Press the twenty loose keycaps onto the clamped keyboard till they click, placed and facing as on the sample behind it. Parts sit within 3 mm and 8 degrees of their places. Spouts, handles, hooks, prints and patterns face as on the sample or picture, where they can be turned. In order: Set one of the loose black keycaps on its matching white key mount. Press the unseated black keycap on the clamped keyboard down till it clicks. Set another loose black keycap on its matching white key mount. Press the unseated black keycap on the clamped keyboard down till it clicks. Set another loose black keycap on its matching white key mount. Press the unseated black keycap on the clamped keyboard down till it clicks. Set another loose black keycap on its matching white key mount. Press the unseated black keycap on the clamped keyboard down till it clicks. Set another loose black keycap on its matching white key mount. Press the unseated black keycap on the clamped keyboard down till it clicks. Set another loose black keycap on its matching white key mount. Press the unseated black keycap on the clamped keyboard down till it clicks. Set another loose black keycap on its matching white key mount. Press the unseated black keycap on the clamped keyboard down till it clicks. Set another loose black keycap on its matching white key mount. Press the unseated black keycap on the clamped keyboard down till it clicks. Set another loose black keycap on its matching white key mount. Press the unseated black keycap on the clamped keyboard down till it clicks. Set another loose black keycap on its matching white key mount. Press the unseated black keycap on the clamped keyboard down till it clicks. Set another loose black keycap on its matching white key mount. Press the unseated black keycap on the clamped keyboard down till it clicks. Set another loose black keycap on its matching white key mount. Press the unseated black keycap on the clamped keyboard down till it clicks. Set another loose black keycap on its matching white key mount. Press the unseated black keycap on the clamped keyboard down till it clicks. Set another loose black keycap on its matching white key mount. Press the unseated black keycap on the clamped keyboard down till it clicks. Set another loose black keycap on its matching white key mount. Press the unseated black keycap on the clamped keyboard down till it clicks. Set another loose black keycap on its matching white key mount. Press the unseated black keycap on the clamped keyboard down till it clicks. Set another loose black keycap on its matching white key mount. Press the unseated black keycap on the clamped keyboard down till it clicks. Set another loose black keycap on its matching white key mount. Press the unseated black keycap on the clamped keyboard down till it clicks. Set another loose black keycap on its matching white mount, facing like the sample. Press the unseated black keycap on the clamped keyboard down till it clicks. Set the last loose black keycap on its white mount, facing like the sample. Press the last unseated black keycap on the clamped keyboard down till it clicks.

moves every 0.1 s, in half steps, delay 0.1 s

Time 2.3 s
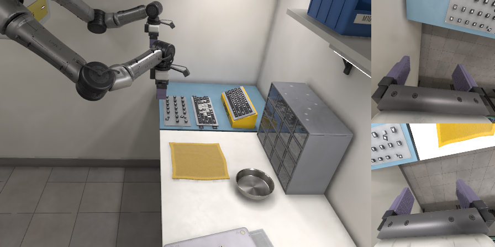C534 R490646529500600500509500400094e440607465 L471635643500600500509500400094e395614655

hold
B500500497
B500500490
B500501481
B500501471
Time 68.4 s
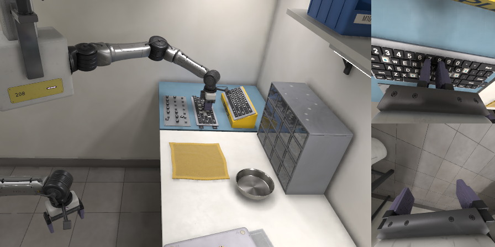C534 R418724418500600500421500439094e337684427 L552703600500600500508500400015e478632624

hold
L498502499500500500510
L498502499500500500509
hold
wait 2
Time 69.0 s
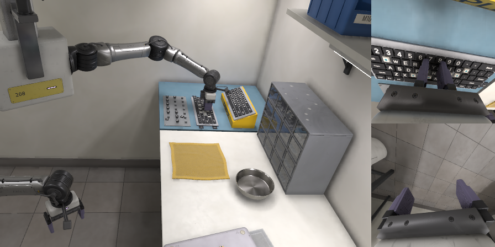C534 R418724419500600500421500439094e337684427 L552703601500600500509500400024e478632624

hold
L500498494498500499500
L500490487492500500500
L501488482490500499500
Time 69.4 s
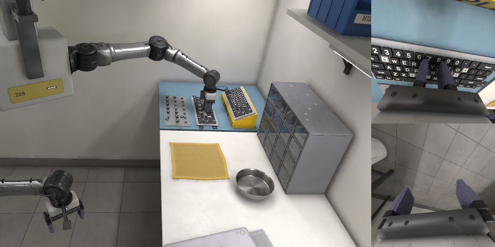C534 R418724418500600500421500439094e337684427 L552702598500600496508496400024e478632624

L505496478
L504506480
L502512488
L499518498
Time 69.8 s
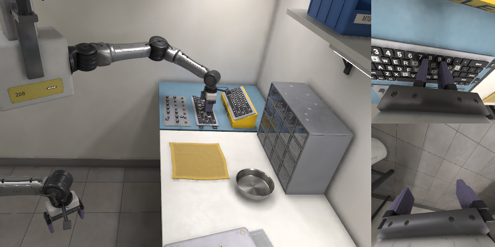C534 R418724418500600500421500439094e337684427 L553703595501600495509495400024e479633623

L498528499
L498536499
L498536499500500500500
hold
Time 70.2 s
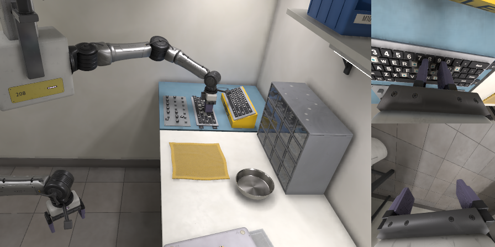C534 R418724419500600500421500439094e337684427 L553703595500600496509496400024e479633623

hold
hold
L498514501502500499500
L494494500506500500500
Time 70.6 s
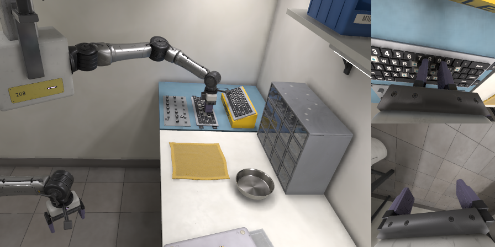C534 R418724418500600500421500439094e337684427 L553703595500600499509499400024e479633622

L474482496
L455474490
L431482485e461488553
L410492479e455490557
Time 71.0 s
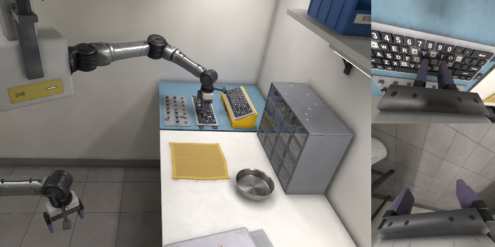C534 R418724418500600500421500439094e337685427 L543699593500600500509500400024e474631630

L401498476e452490554
L399500473e457492545
L401502474e459490538
L407504476e465492531
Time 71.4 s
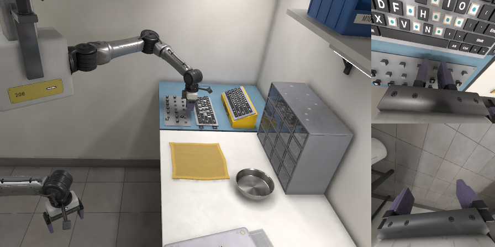C534 R418724418500600500421500439094e337684427 L522699588500600500509500400024e464629640

L426510481e475494521
L448516486
L473518492
L492514498
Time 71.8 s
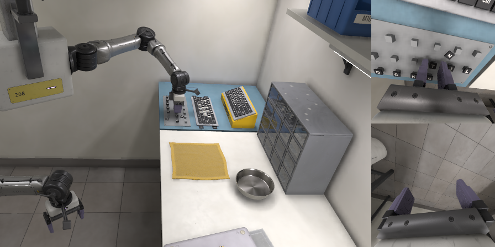C534 R418724418500600500421500439094e337684427 L510703585500600500509500400024e460628643

L502508501
L502506501
hold
hold
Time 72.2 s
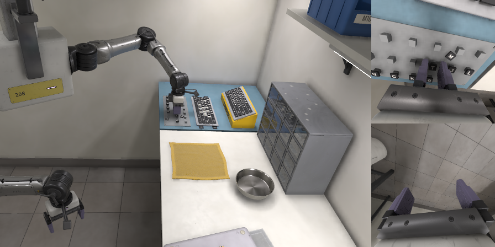C534 R418724418500600500421500439094e337684427 L510704585500600500509500400024e460628643

hold
L500500500500500500476
hold
hold
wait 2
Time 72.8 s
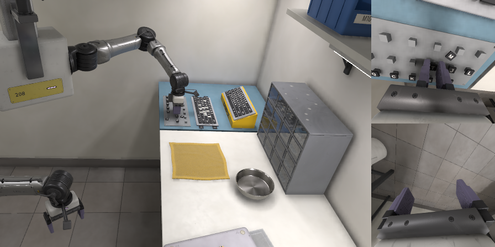C534 R418724418500600500421500439094e337684427 L510704585500600500509500400015e460628643

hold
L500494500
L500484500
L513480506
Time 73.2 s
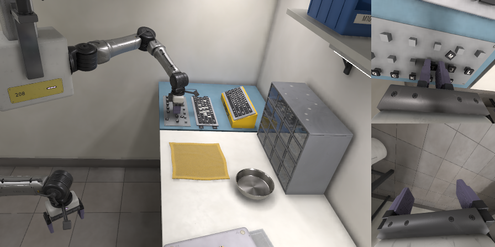C534 R418724418500600500421500439094e337684427 L510702585500600500509500400015e460628643

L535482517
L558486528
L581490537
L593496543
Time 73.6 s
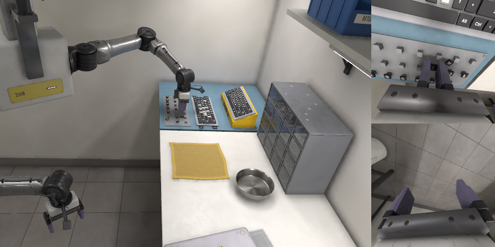C534 R418724418500600500421500439094e337684427 L524699592499600500509500400015e462628641

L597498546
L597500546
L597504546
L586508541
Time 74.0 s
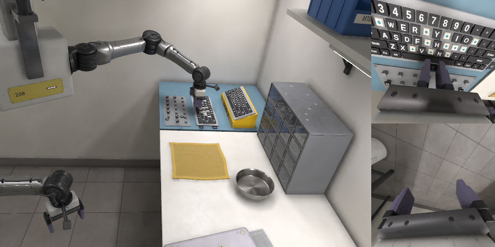C534 R418724418500600500421500439094e337684427 L545699601499600499509499400015e471630633

L564516530
L536520518
L514520509
L503516503
